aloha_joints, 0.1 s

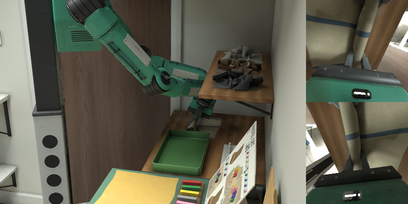R joints 38 -3 -54 46 47 -85 -32, 539 27 822, -32 13 -94, 87 -35 -35, 22. L joints 34 -3 -20 44 7 -97 -95, 591 149 822, -31 12 -94, -88 34 33, 23. Torso joints 882. Base. Camera 113 -1744 1629, 12 93 -35, 99 -13 -1
[0.591, -0.055, -0.344, 0.773, 0.120, -1.686, -1.652, 0.21, 0.658, -0.044, -0.934, 0.809, 0.818, -1.484, -0.561, 0.20, 0.882, 0.000, 0.000, 0.000]

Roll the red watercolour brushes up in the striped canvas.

[0.624, -0.066, -0.346, 0.707, 0.120, -1.704, -1.654, 0.21, 0.666, -0.055, -0.921, 0.779, 0.842, -1.502, -0.581, 0.20, 0.882, 0.000, 0.000, 0.000]
